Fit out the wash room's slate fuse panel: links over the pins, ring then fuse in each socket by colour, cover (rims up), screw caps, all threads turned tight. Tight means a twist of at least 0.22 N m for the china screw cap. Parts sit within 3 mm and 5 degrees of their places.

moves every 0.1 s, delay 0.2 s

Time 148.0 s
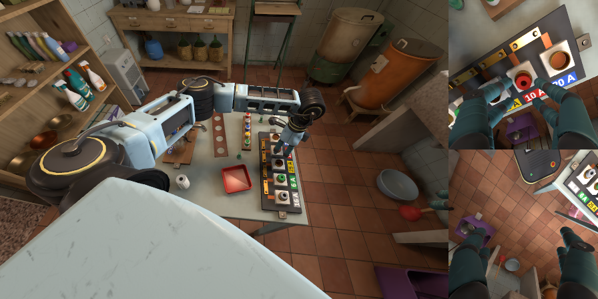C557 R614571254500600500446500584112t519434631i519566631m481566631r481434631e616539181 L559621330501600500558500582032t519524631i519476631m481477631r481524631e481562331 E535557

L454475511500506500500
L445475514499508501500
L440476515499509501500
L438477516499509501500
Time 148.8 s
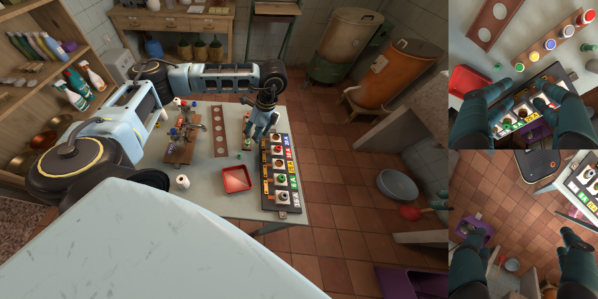C557 R615571254500600500446500584112t519434631i519566631m481566631r481434631e617539181 L526605339501600500570499571032t519524631i519476631m481476631r481524631e446555337 E535557

L437477516499509501500
L437479516499509501500
L436482516500510501500
L435486516500510501500
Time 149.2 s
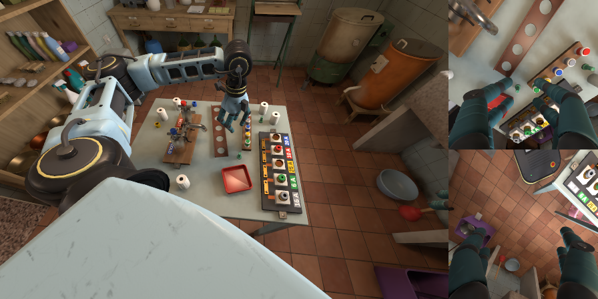C557 R615571254500600500446500584112t519434631i519566631m481566631r481434631e617539181 L501596345501600500578499562032t519524631i519476631m481476631r481524631e426551332 E535557

L434491516500510501500
L434495517500509501500
L434498517500509501500
L434499517500509501500
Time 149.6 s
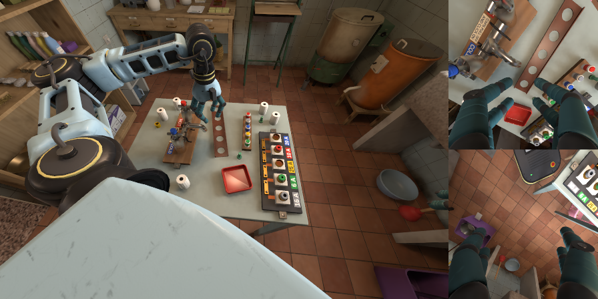C557 R615571255500600500446500584112t519434631i519566631m481566631r481434631e617539182 L482592351501600500584499554032t519524631i519476631m481476631r481524631e409548321 E535557

L434499516500510500500
L435501516500510500500
L437504515500509501500e480497471
L441512514500508501500
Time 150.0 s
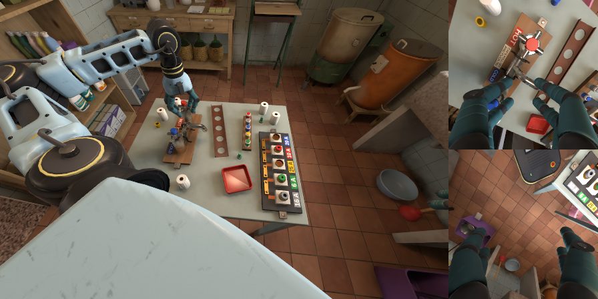C557 R615571255500600500446500584112t519434631i519566631m481566631r481434631e617539182 L459592357501600500590499543032t519524631i519476631m481476631r481524631e398544308 E535557

L447523513500508501500
L454535511500507501500
L460545510501506501500
L465550508501505500500
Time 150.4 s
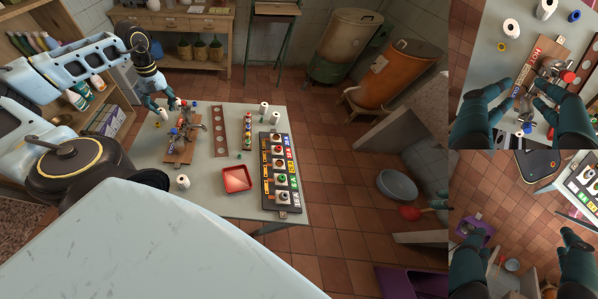C557 R615571255500600500446500584112t519434631i519566631m481566631r481434631e617539182 L439597362501600499594500534032t519524631i519476631m481476631r481524631e394544300 E535557

L470549506501504500500
L476541505501503500500
L483530503501502501500
L490519502
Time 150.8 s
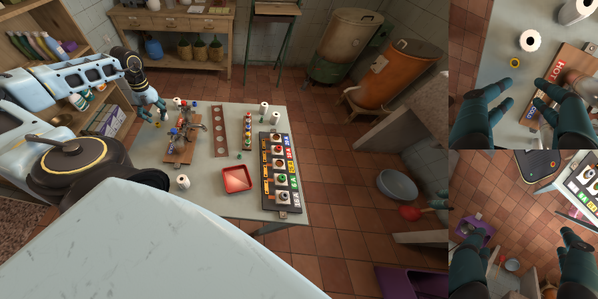C557 R615571255500600500446500584112t519434631i519566631m481566631r481434631e617539182 L426614365501600499596500528032t519524631i519476631m481476631r481524631e393543299 E535557

L495509500
hold
hold
hold
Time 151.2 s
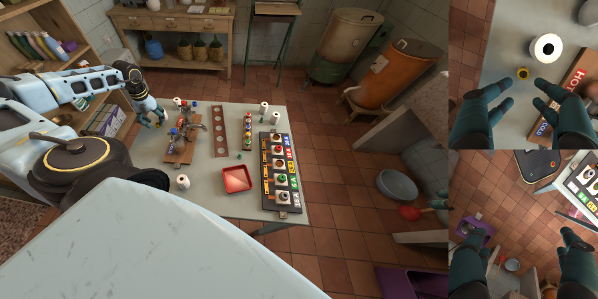C557 R615571255500600500446500584112t519434631i519566631m481566631r481434631e617539182 L423621366500600499596500527032t519524631i519476631m481476631r481524631e394543300 E535557

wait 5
L501499498
hold
L501499499500501500500
hold
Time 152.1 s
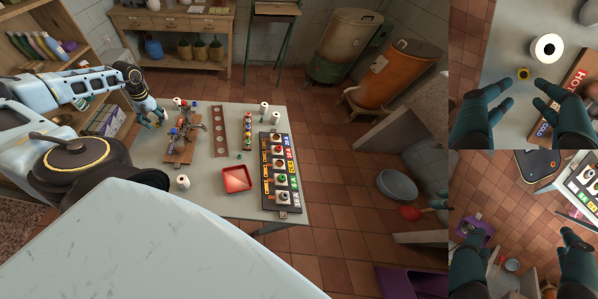C557 R615571255500600500446500584112t519434631i519566631m481566631r481434631e617539182 L423621366500600500596500527032t519524631i519476631m481476631r481524631e394543299 E535557

hold
hold
L500504499
L499509500
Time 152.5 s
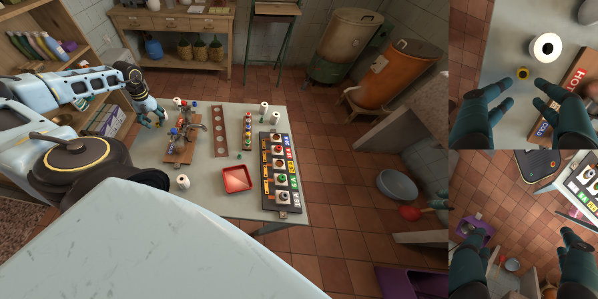C557 R615571255500600500446500584112t519434631i519566631m481566631r481434631e617539182 L423621366500600499597500526032t519524631i519476631m481476631r481524631e394543300 E535557

L499515500
L499518500
L500517500
L499512500
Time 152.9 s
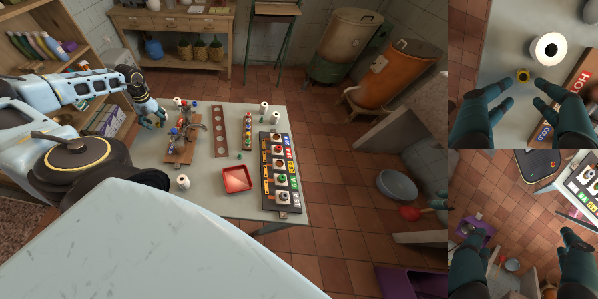C557 R615571255500600500446500584112t519434631i519566631m481566631r481434631e617539182 L423626367500600499597500526032t519524631i519476631m481476631r481524631e394544301 E535557

L500506499
hold
hold
hold
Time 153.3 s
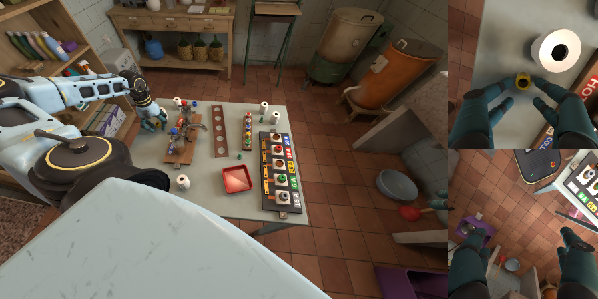C557 R615571255500600500446500584112t519434631i519566631m481566631r481434631e617539182 L423629367500600499597500526032t519524631i519476631m481476631r481524631e395544302 E535557

Lt500495500i500505500m500504500r500495500
hold
Lt500495500i500505500m500504500r500495500
Lt500495500i500505500m500504500r500496500
Lt500499500i500501500m500501500r500499500
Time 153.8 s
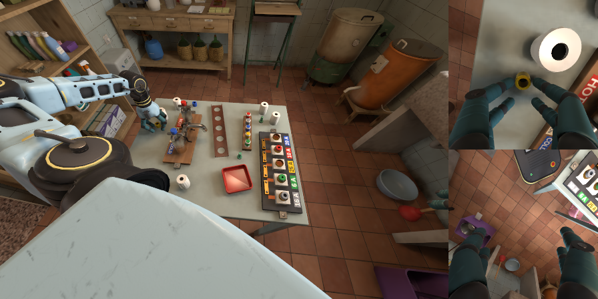C557 R615571255500600500446500584112t519434631i519566631m481566631r481434631e617539182 L423629367500600499597500526024t519520631i519480631m481479631r481520631e395544302 E535557

Lt500497499i500506498m500505499r500494498
Lt500493497i500512495m500510496r500489496
Lt500490496i500517493m500515494r500485494
Li500515494
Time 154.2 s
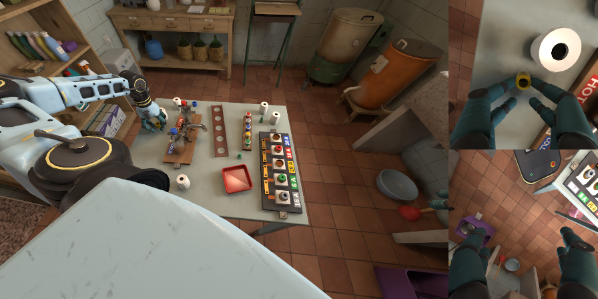C557 R615571255500600500446500584112t519434631i519566631m481566631r481434631e617539182 L423629367500600499597500526019t519518631i519482631m481483630r481516630e395544302 E535557

Lt500490497i500515495m500507498
Lr500496499
L500497499
L500494499e498503498
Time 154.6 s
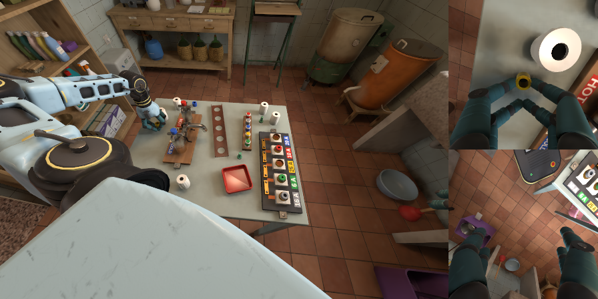C557 R615571255500600500446500584112t519434631i519566631m481566631r481434631e617539182 L423629367500600499597500526017t519517630i519483630m481493627r481506626e395544302 E535557

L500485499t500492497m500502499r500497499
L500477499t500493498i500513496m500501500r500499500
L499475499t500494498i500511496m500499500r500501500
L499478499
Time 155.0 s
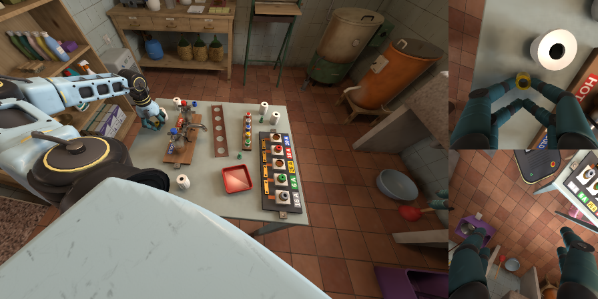C557 R615571255500600500446500584112t519434631i519566631m481566631r481434631e617539182 L423626367500600500597500526017t519516630i519483631m481493627r481506627e394545301 E535557

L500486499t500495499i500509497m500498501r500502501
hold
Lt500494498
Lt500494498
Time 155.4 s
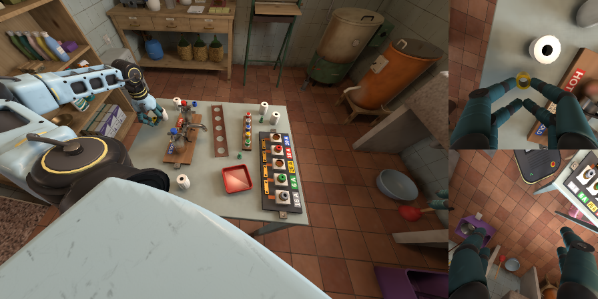C557 R615571255500600500446500584112t519434631i519566631m481566631r481434631e617539182 L423619367500600500597500526018t519517631i519483631m481491628r481508628e393544299 E535557

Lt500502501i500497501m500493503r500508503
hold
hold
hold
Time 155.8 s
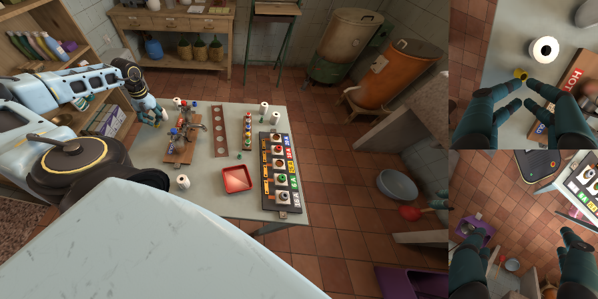C557 R615571255500600500446500584112t519434631i519566631m481566631r481434631e617539182 L423619367500600499597500526009t519514630i519488629m481488630r481512630e393544299 E535557

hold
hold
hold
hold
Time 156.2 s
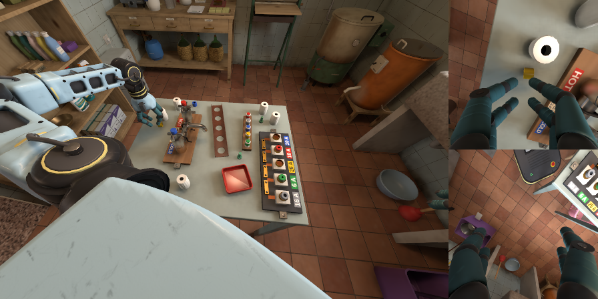C557 R615571255500600500446500584112t519434631i519566631m481566631r481434631e617539182 L423619367500600499597500526016t519516631i519484631m481484631r481516631e393544299 E535557

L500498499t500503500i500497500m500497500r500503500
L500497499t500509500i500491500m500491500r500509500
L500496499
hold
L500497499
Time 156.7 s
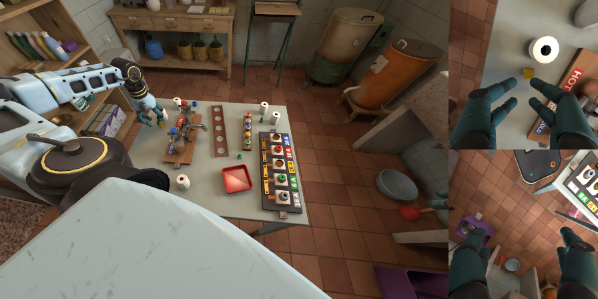C557 R615571255500600500446500584112t519434631i519566631m481566631r481434631e617539182 L423619367500600499597500526026t519522631i519479631m481479631r481521631e393544299 E535557

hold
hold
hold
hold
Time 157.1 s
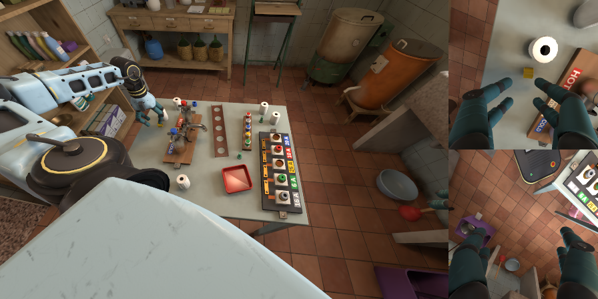C557 R615571255500600500446500584112t519434631i519566631m481566631r481434631e617539182 L423618367500600499597500526034t519525631i519475631m481475631r481525631e393544299 E535557

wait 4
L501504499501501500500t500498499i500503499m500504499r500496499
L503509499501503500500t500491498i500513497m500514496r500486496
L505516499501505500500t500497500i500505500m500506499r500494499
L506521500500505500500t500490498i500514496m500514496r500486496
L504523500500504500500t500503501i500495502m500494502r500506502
